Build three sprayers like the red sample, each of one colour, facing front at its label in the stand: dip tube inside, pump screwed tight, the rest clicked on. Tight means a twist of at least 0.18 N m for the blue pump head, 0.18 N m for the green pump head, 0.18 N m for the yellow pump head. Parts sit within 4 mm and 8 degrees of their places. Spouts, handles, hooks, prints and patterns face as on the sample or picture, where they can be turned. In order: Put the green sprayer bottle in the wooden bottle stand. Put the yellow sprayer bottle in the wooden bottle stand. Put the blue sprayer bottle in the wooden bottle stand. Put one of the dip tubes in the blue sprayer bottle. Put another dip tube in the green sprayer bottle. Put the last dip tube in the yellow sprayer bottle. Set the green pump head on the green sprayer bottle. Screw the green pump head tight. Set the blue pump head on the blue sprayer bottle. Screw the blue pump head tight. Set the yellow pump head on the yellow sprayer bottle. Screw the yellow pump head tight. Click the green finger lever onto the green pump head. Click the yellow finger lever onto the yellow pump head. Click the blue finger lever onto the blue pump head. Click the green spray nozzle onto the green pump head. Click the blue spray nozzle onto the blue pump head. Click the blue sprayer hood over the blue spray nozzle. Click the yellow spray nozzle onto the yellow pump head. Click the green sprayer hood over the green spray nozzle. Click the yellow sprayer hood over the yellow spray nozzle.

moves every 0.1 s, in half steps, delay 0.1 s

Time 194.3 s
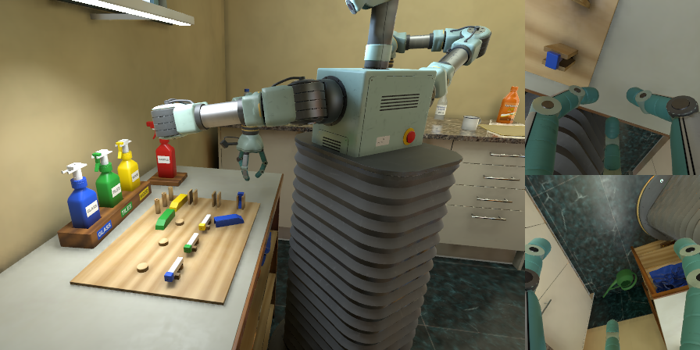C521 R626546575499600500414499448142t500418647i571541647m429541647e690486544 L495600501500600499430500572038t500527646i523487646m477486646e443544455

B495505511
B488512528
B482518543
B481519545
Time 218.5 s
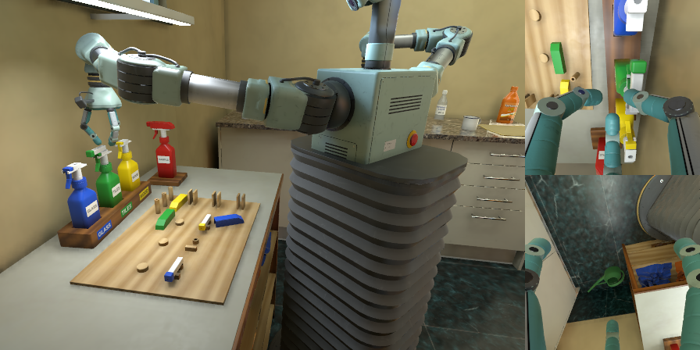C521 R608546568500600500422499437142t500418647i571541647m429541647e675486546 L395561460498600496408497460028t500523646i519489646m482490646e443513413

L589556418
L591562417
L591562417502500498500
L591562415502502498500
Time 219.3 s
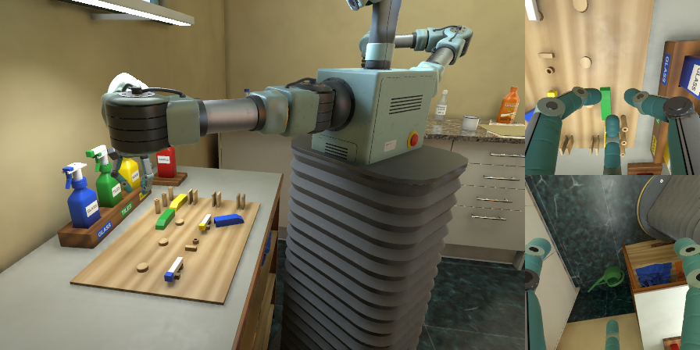C521 R608546568500600500422499437142t500418647i571541647m429541647e675486546 L430586426499600498408498462031t500524647i520489647m480488646e461527364

Re496502501 L589562414e579516415
L589564414e585514420
L587560418502500498500e588510426
L582560422502500498500e587508436
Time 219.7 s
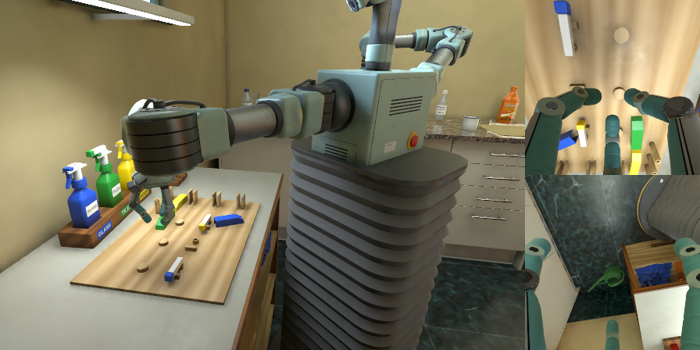C521 R608546568500600500422500437142t500418647i571541647m429541647e675486546 L446598410499600499407499462031t500524647i520489647m480488646e477530348

L571550432e579510447
L553536450e559504463
L534522468
L516510484500502500500
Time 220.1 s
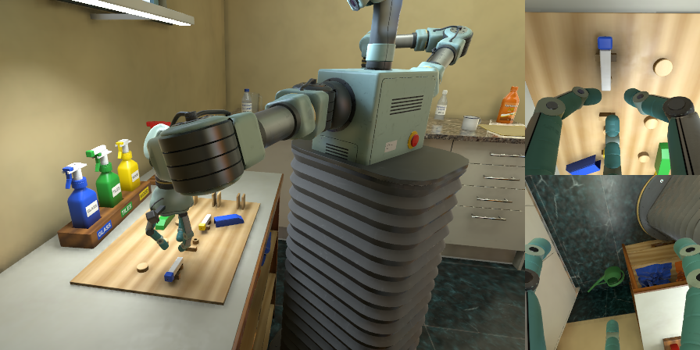C521 R608546568500600500422499437142t500418647i571541647m429541647e675486546 L457606400500600500407500463031t500524647i520489647m480488646e489531340

hold
hold
hold
hold
hold
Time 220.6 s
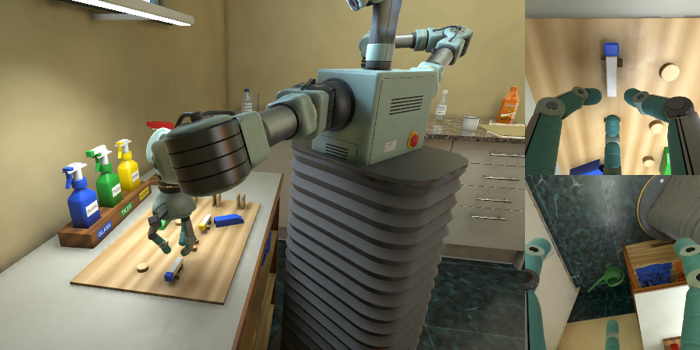C521 R608546568500600500422500437142t500418647i571541647m429541647e675486546 L458607400500600500407500463031t500524647i520489647m480488646e490531340

hold
L500498498
hold
hold
L502498498
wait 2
L504516500
L504536500502498500500
L504544500
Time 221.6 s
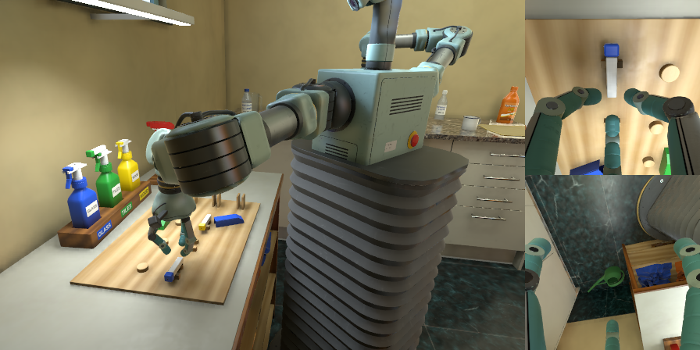C521 R608546568500600500422499437142t500418647i571541647m429541647e675486546 L458609399500600500407500463031t500524647i520489647m480488646e490531340

L502536498
L502520498500500500500
L502508498
hold
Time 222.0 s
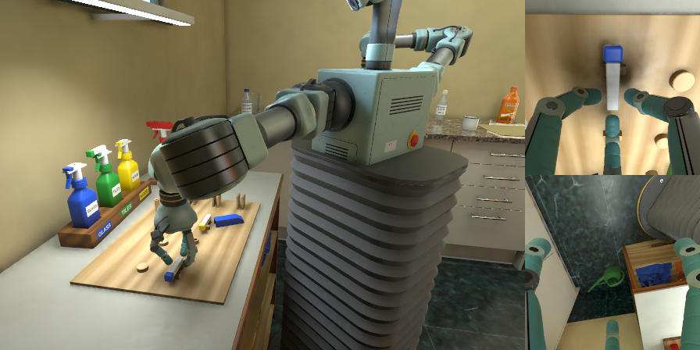C521 R608546568500600500422500437142t500418647i571541647m429541647e675486546 L458615399500600500407500462031t500524647i520489647m480488646e488532341

hold
hold
Lt500495500i495502500m504502500
hold
Lt500495500i495503500m504503500
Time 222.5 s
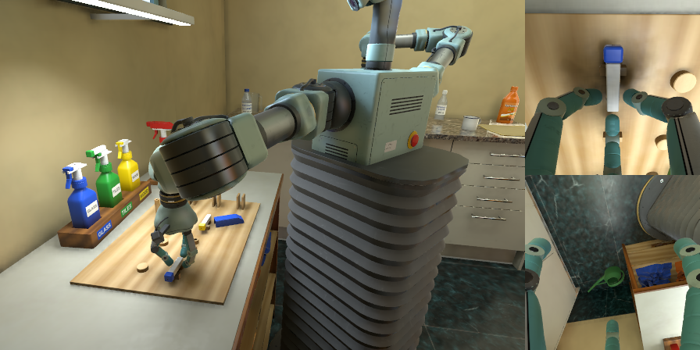C521 R608546568500600500422500437142t500418647i571541647m429541647e675486546 L458615400500600500407500462027t500521647i518489647m481489647e488532341

Lt500495500i495503500m504503500
Lt500495500i495503500m504503500
Lt500495500i495503500m505502500
Lt500500499i499501500m505502500
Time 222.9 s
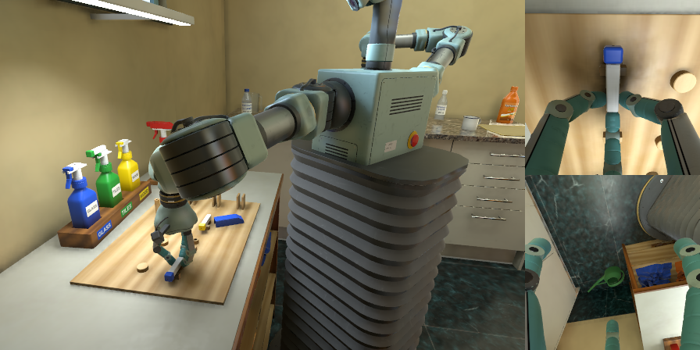C521 R608546568500600500422500437142t500418647i571541647m429541647e675486546 L458615400500600500407500462016t500516647i513492647m486492647e488532341

Lt500501499m505503500
Lt500495498i494504497m503502498
Lt500489496i487508493m509505494
Lt500486495i484510491m512507492
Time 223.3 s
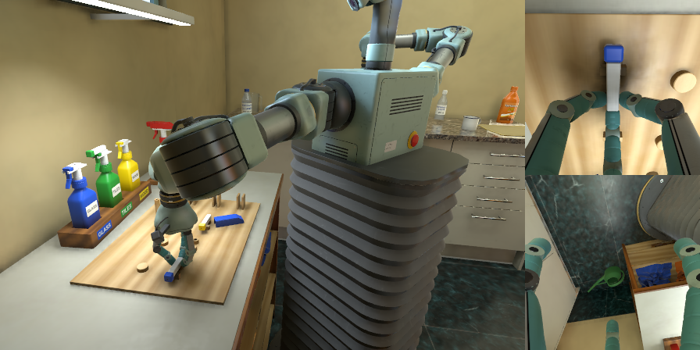C521 R608546568500600500422499437142t500418647i571541647m429541647e675486546 L458615400500600500407500462012t500515647i512492647m489494646e488532341

Li485510491
L498484500
L491450505i486511491
L470420514e485486510
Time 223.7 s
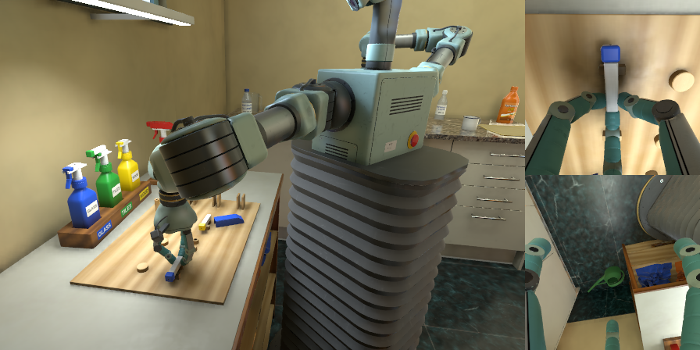C521 R608546568500600500422500437142t500418647i571541647m429541647e675486546 L458614400500600500407500462011t500514647i511492647m490494646e488532341

L437410533498500500500e454490527
L407414549t500488494i484513490m513507492e423492549
L392416557496500500500i485512490e407486563
L388418559m512507493e408486571
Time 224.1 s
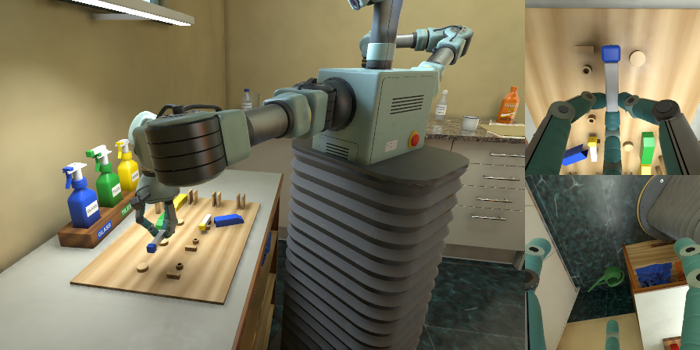C521 R608546568500600500422499437142t500418647i571541647m429541647e675486547 L442596408500600499407500462010t500514647i511492647m490494646e477529348

L388416557t500487493i483513489m514508492
L390416557498498502500t500485492i482514487m516509490
L392414557t500487493i484514489m514508492
L390416559496500501500t500485492i482515487m515508490
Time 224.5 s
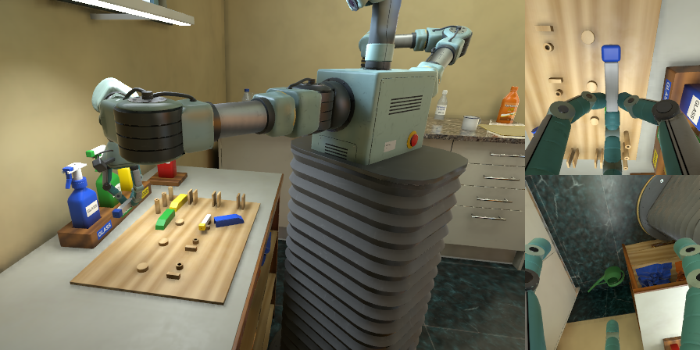C521 R608546568500600500422500437142t500418647i571541647m429541647e675486546 L421580419501600498408500462010t500514647i511492647m490494646e461527363

L390416559496500501500i481515487m516509490
L390418557i481515486
L395420553e445462620
L407428547498500504500
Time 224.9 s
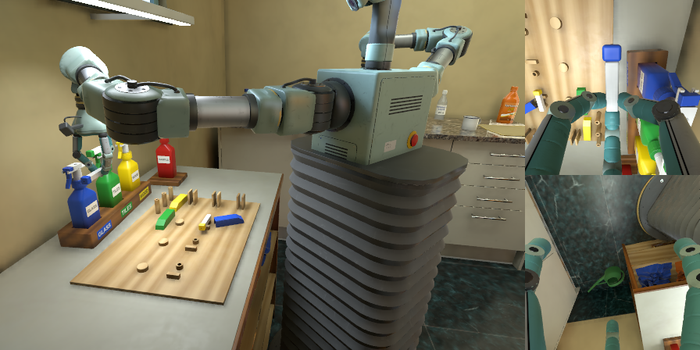C521 R607546568500600500422500437142t500418647i571541647m429541647e675486546 L399566430501600496408500462010t500514647i511492647m490494646e449523385

L431442534
L457462519
L481480506498498502500
hold
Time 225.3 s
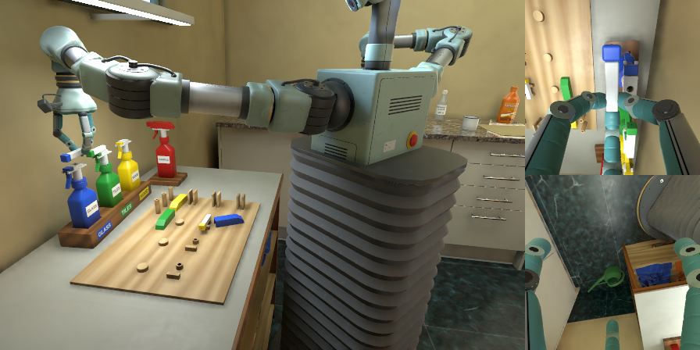C521 R608546568500600500422499437142t500418647i571541647m429541647e675486546 L389558435500600495408498461010t500514647i511492647m490494646e445517398

hold
hold
L490510503502500502500
L477520503504500500500t500478487i474520479m523512483
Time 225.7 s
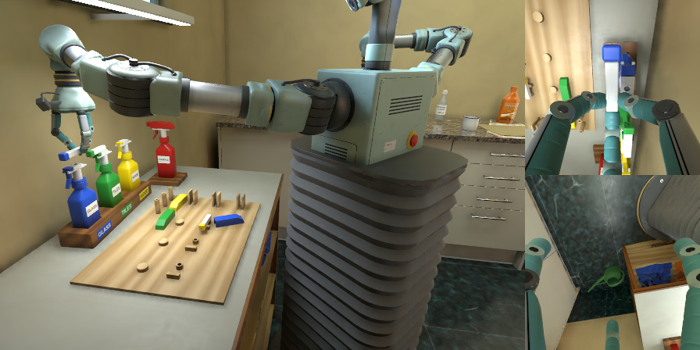C521 R608546568500600500422500437142t500418647i571541647m429541647e675486546 L389558435500600495408498461010t500514647i511492647m490494646e445517398

L471528504504500500500t500477486i473521477m524513482
L475528503504500500500
L486526500i472521476
L496520500
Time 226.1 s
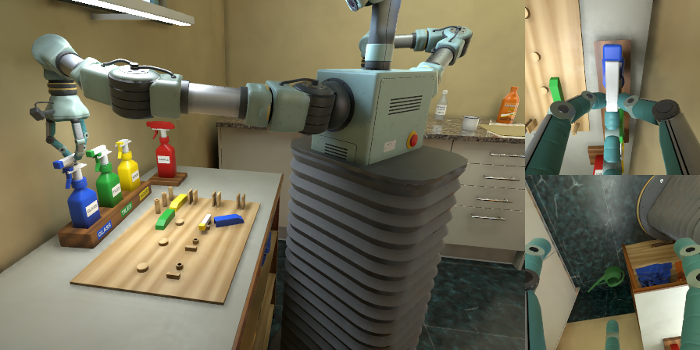C521 R608546568500600500422500437142t500418647i571541647m429541647e675486546 L384563436500600497408499461009t500513646i511493647m491494645e444519402

L502518498
L504522499500502500500
L502528498500504500500
L500532498
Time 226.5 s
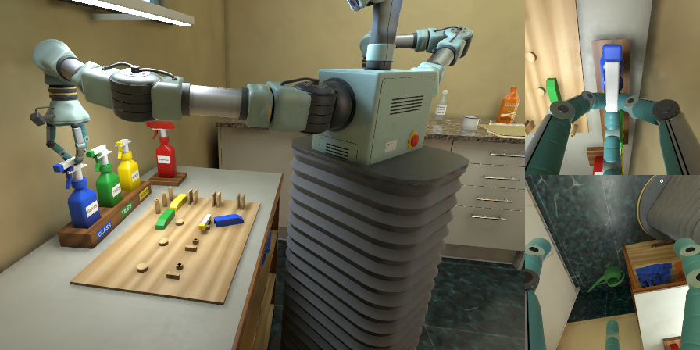C521 R608546568499600500422499437142t500418647i571541647m429541647e675486546 L384566436499600498408498462008t500513646i511493646m492495644e443521402

L498530498i471517478m524514482
L499524496
L499512496498498498500
L499502496
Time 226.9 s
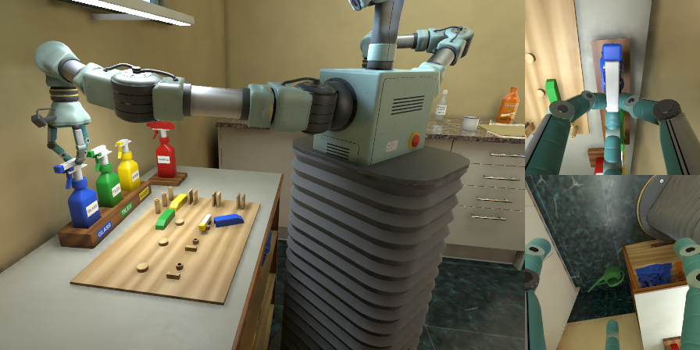C521 R608546568499600500422499437142t500418647i571541647m429541647e675486546 L384566436499600497407498462008t500514646i511493646m491495644e443521402

L498498498500496498500
Lm524514481
hold
hold
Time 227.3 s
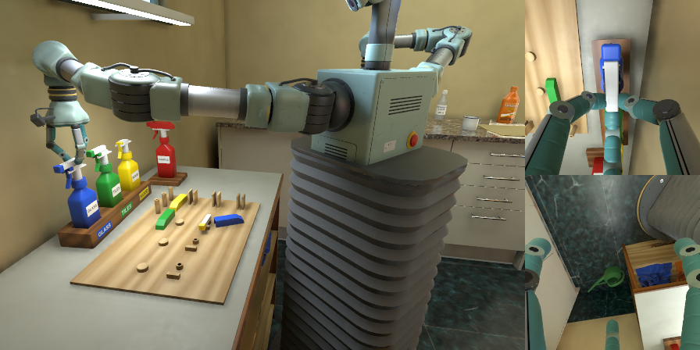C521 R608546568500600500422500437142t500418647i571541647m429541647e675486546 L383566436500600497408499461008t500513646i511493646m491495644e443520402

L502500496
Lt500485492i480512487m517509489
L502498498t500496499i495503498m504502498
L502496498t500501500i501500500m499500500
Lt500502500i502499500m498499500
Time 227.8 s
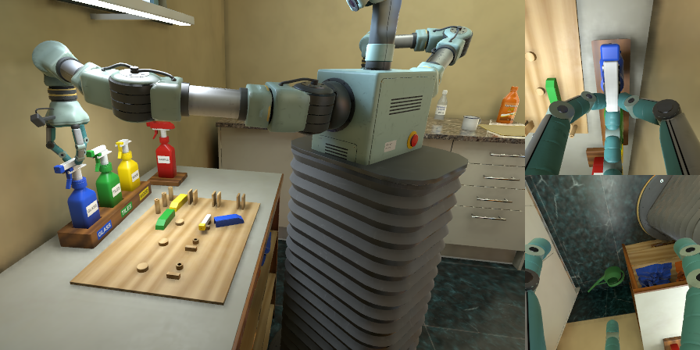C521 R608546568500600500422499437142t500418647i571541647m429541647e675486546 L383566436500600497408499461011t500514647i512492647m490495645e443520402

L506486499t500503499i502499499m498499499
L520460500t500505500i505498500m495497500
L542448505t500508500i508497500m492495501
L573476511t500506500i506497500m492495502
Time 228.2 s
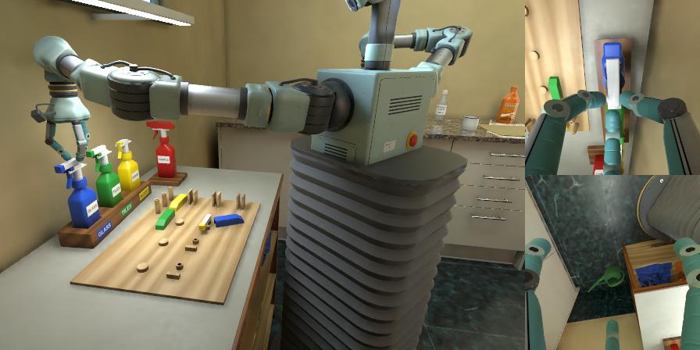C521 R607546568500600500422500437142t500418647i571541647m429541647e675486546 L385562436499600497408499461020t500519646i516490646m487493645e444519401

L599518516500502500500
L615552518e521532428
L618564523502502498500i501500500
L620572525
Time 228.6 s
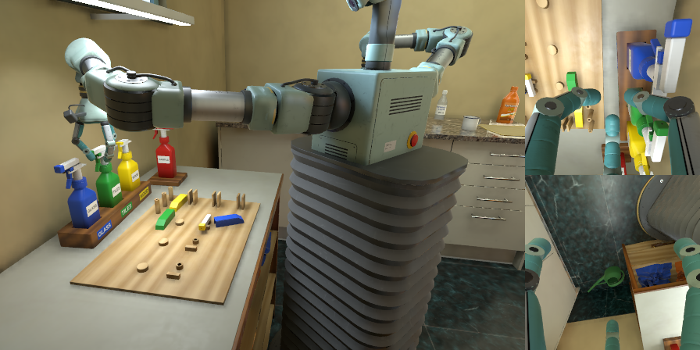C521 R608546568500600500422500437142t500418647i571541647m429541647e675486546 L406568440499600497408498462031t500524646i520488646m480489646e448523386

L618572527
L618572527502500498500
L618572527
L618572527
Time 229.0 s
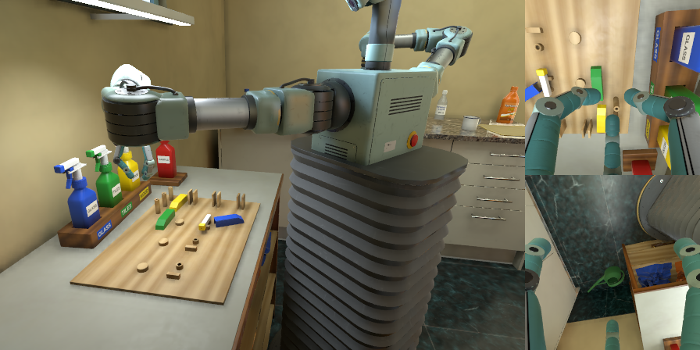C521 R608546568500600500422500437142t500418647i571541647m429541647e675486546 L425580444499600498408498462031t500524646i521488646m480489646e450527381

L618574525502502498500
L616572525
L616572525
L610568524502500498500
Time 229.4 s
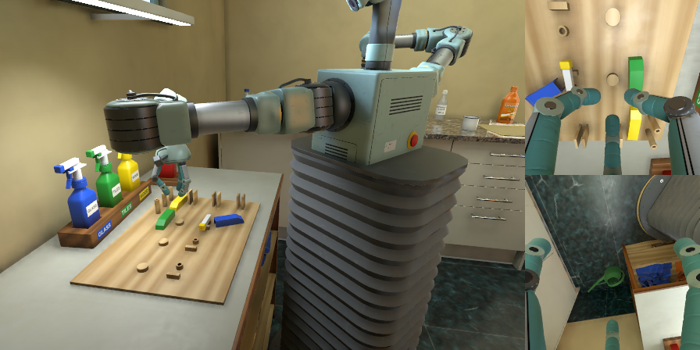C521 R608546568500600500422500437142t500418647i571541647m429541647e675486546 L447594449499600499407499463031t500524646i521488646m480489646e451530380

L600562523
L577546516502500498500
L553530511
L528514505
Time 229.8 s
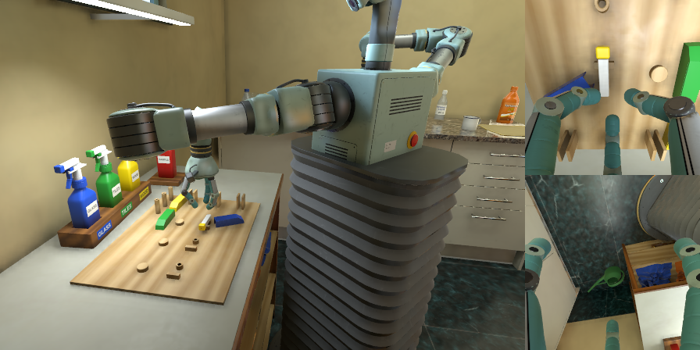C521 R608546568500600500422499437142t500418647i571541647m429541647e675486546 L464605453500600500407499463031t500524646i521488646m480488646e449536385

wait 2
L500498498
hold
L500510498e498496502
L499532496
